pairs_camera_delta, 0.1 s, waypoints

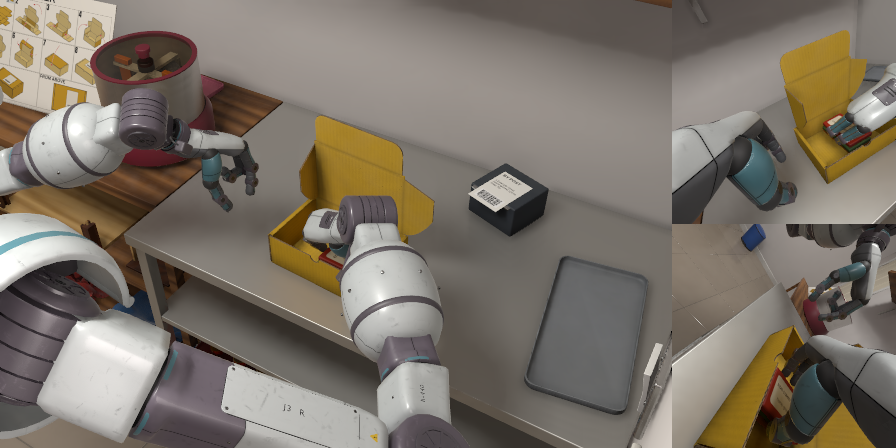R 13 53 1492, 30 39 87, -81 -38 45, 70, tips 21 11 153, 30 104 155, 6 98 154. L -192 -58 1498, 22 81 54, -67 53 -52, 22, tips 22 -29 153, 22 -88 155, 8 -54 93. Base. Camera 1085, -2 -75 -66

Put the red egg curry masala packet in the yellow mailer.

R: position x=+1 y=-15 z=-11 rotation rx=-6.1 ry=-2.8 rz=+3.3 grip=+14 thumb thumb_x=+0 thumb_y=-7 thumb_z=+0 index index_x=+0 index_y=+7 index_z=+0 middle middle_x=+0 middle_y=+11 middle_z=+0 | L: position x=+0 y=+0 z=+1 rotation rx=+0.0 ry=+0.3 rz=-0.1 grip=+1 thumb thumb_x=+0 thumb_y=+0 thumb_z=+0 index index_x=+0 index_y=+0 index_z=+0 middle middle_x=+0 middle_y=+0 middle_z=-1 | base forward=+0 left=+0 turn_left=+0.0
